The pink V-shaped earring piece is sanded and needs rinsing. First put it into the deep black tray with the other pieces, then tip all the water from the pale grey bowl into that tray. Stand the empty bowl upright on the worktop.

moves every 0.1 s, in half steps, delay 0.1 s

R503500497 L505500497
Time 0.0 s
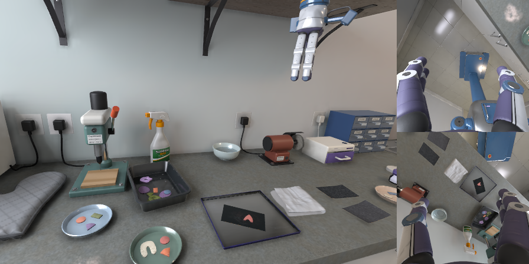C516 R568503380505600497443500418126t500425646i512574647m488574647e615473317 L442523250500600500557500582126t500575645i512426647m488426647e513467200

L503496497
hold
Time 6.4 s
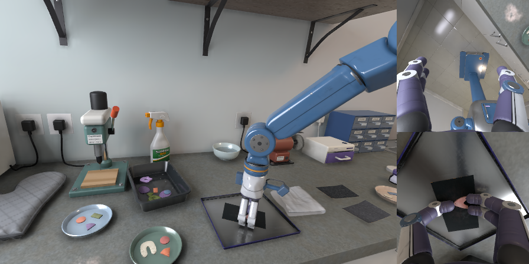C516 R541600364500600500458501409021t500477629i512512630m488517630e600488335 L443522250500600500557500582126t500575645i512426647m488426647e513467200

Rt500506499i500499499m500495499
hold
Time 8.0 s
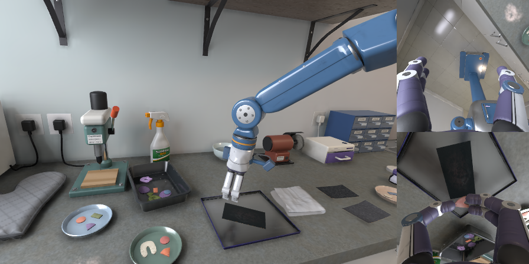C516 R525583371491599505458500409019t500478630i512513630m488516631e592481327 L443522250500600500557500582126t500575645i512426647m488426647e513467200

R419490541508502520500
R417496540510502520500
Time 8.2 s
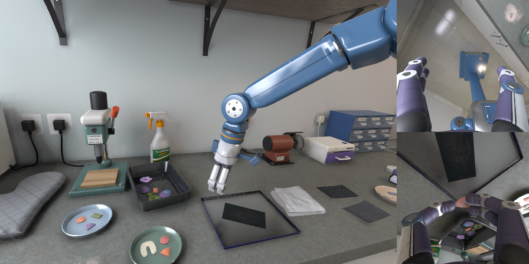C516 R516581376484598508458500409019t500478630i512513630m488516631e585482326 L443522250500600500557500582126t500575645i512426647m488426647e513467200

R417502540510500522500
R415502542510500522500
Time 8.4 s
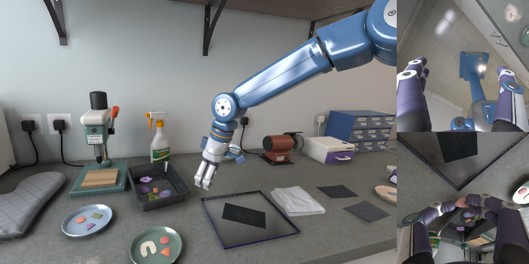C516 R509581379479597510457501410019t500478630i512513630m488516631e582483326 L443522250500600500557500582126t500575645i512426647m488426647e513467200

R417504542510502522500
R417504542510502520500
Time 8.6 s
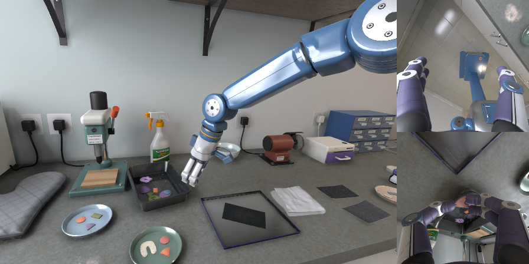C516 R497582385471595514457500410019t500478630i512513630m488516631e573488327 L443522250500600500557500582126t500575645i512426647m488426647e513467200

R417504540508502520500
R417504540507500517500
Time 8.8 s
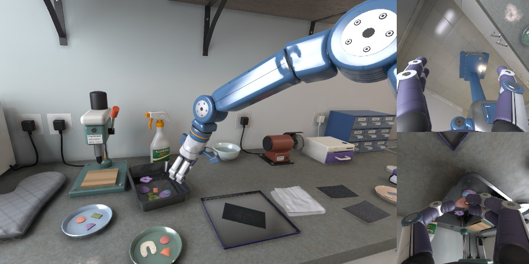C516 R487582389465592517457500410019t500478630i512513630m488516631e567493327 L443522250500600500557500582126t500575645i512426647m488426647e513467200

R424504538506500515500
R436506530505500512500
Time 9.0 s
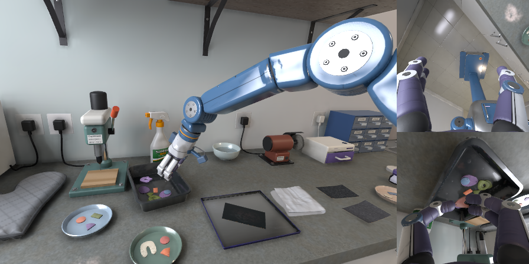C516 R478582394461590518457500410019t500478630i512513630m488516631e561500328 L443522250500600500557500582126t500575645i512426647m488426647e513467200

R457512515502502507500
R477516505499502502500
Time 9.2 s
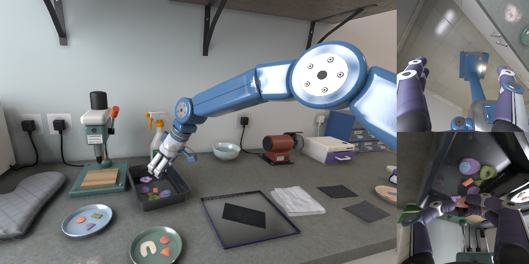C516 R472584396459589519457499410019t500478630i512513630m488516631e556506329 L442522250500600500557500582126t500575645i512426647m488426647e513467200

hold
R508502494500500500500
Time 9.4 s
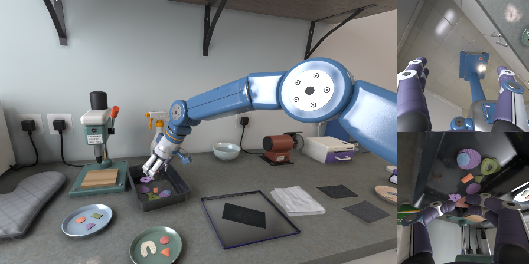C516 R470584397458589519457499410019t500478630i512513630m488516631e555509329 L442522250500600500557500582126t500575645i512426647m488426647e513467200

R514506490
R514510488
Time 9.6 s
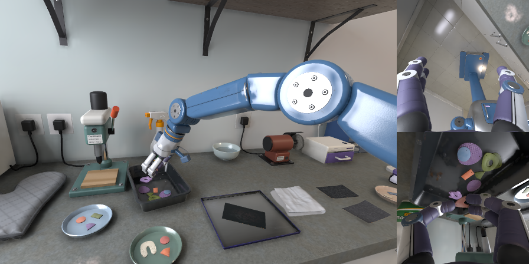C516 R470583398458589519457499410019t500478630i512513630m488516631e555510329 L443522250500600500557500582126t500575645i512426647m488426647e513467200

R514512488
hold
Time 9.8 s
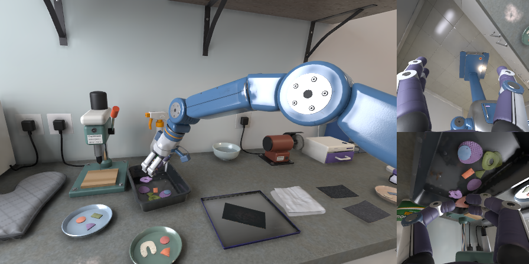C516 R469583398458588520457499410019t500478630i512513630m488516631e554510329 L443522250500600500557500582126t500575645i512426647m488426647e513467200

hold
hold
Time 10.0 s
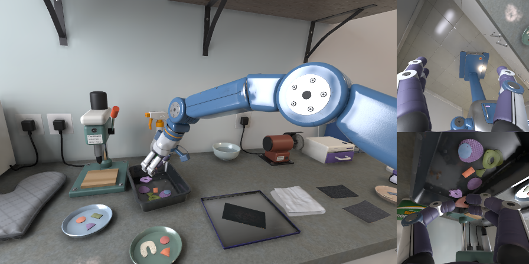C516 R469583398457588520457499410019t500478630i512513630m488516631e554510329 L443522250500600500557500582126t500575645i512426647m488426647e513467200

hold
R521516482
R521518482
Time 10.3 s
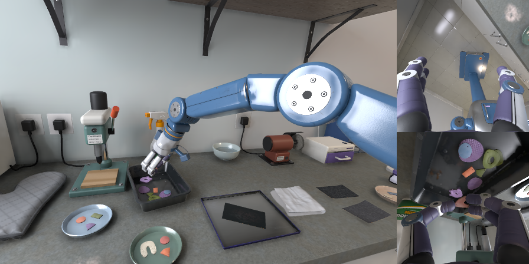C516 R469583398457588520457499410019t500478630i512513630m488516631e554510329 L443522250500600500557500582126t500575645i512426647m488426647e513467200

hold
hold
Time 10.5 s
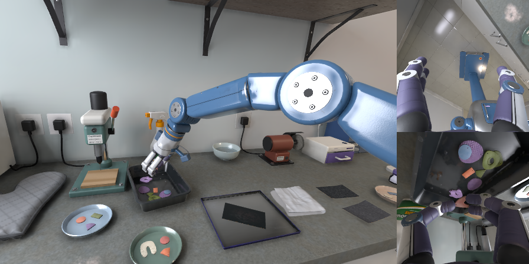C516 R470583398457588520457499410019t500478630i512513630m488516631e555509329 L443522250500600500557500582126t500575645i512426647m488426647e513467200

hold
R515530486
R514546488497498495500
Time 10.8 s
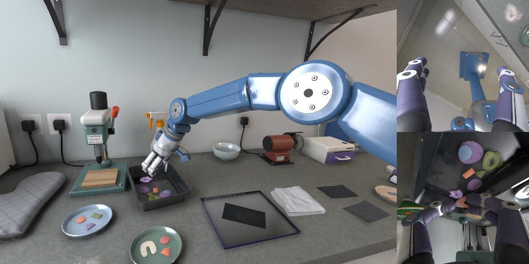C516 R470583398458588520457499410019t500478630i512513630m488516631e554510329 L443522250500600500557500582126t500575645i512426647m488426647e513467200

R514562490
R516568489497498497500
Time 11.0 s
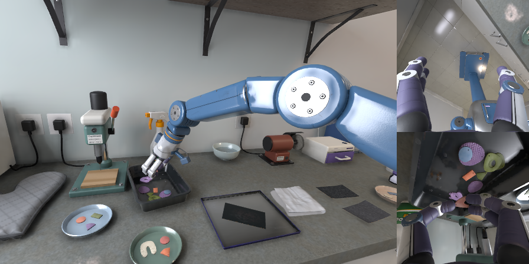C516 R469586398458589520457500410019t500478630i512513630m488516631e554512329 L443522250500600500557500582126t500575645i512426647m488426647e513467200

R517564487
R520550483
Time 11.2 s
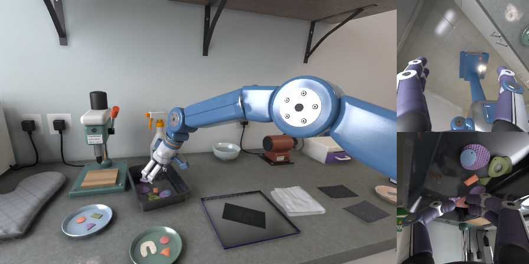C516 R469592399458589519458500409019t500478630i512513630m488516631e552517331 L442522250500600500557500582126t500575645i512426647m488426647e513467200

R521542480
R522534478
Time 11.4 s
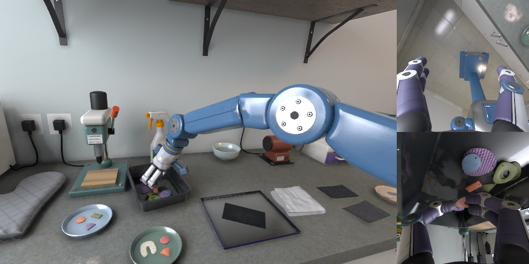C516 R469595400458589519458500409019t500478630i512513630m488516631e552518331 L443522250500600500557500582126t500575645i512426647m488426647e513467200

R521528480
hold
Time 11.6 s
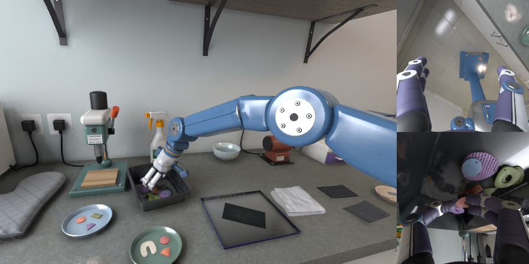C516 R469597400458588519458500409019t500478630i512513630m488516631e552519331 L443522250500600500557500582126t500575645i512426647m488426647e513467200

hold
hold
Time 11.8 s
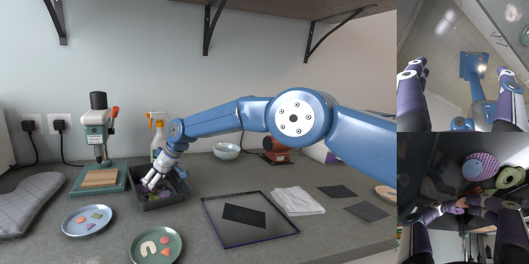C516 R469597400457588520458500409019t500478630i512513630m488516631e552519331 L443522250500600500557500582126t500575645i512426647m488426647e513467200

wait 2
R519518479496500494500
hold
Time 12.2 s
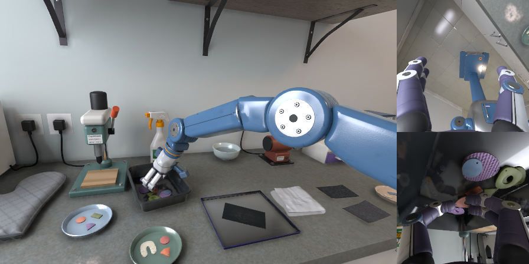C516 R469597400458588520458500409019t500478630i512513630m488516631e552519331 L443522250500600500557500582126t500575645i512426647m488426647e513467200

hold
hold
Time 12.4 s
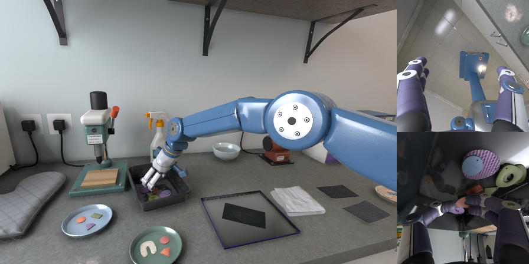C516 R468597400458589519458500409019t500478630i512513630m488516631e551520331 L442522250500600500557500582126t500575645i512426647m488426647e513467200

Rt500504498
Rt500502500i500499500m500498500
Rt500499500i500501500m500501500
Rt500497500i500503500m500503500
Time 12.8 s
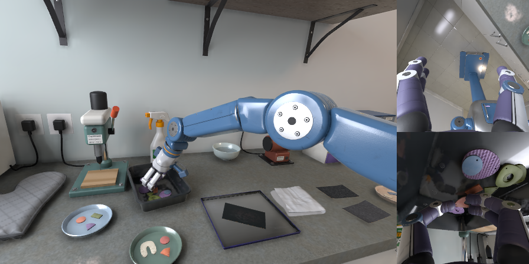C516 R468597400458589519458500409019t500478630i512513630m488516631e551520331 L443522250500600500557500582126t500575645i512426647m488426647e513467200

Rt500494500i500506500m500506500
Rt500496499i500510500m500507499
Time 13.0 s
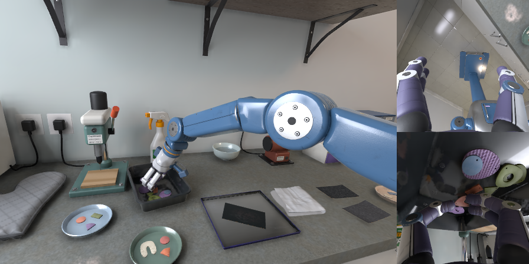C516 R468597400458589519458500409022t500477630i512514630m488518631e551520331 L443522250500600500557500582126t500575645i512426647m488426647e513467200

Rt500498499
Rt500501499i500506500
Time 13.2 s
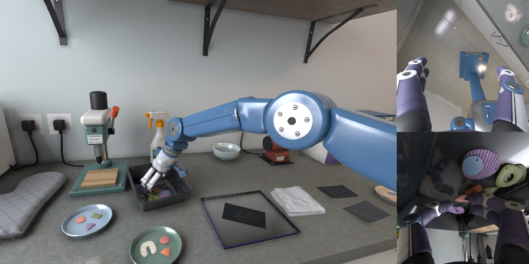C516 R468597400458589519458500409030t500474630i512520630m488522631e551520331 L443522250500600500557500582126t500575645i512426647m488426647e513467200

Rt500501500
hold
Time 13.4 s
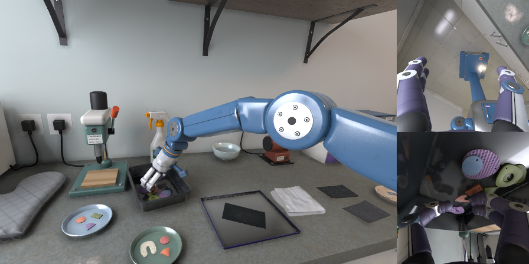C516 R468597400458589519458500409032t500474629i512523630m488524630e551520331 L443522250500600500557500582126t500575645i512426647m488426647e513467200

R524518478
R524506478
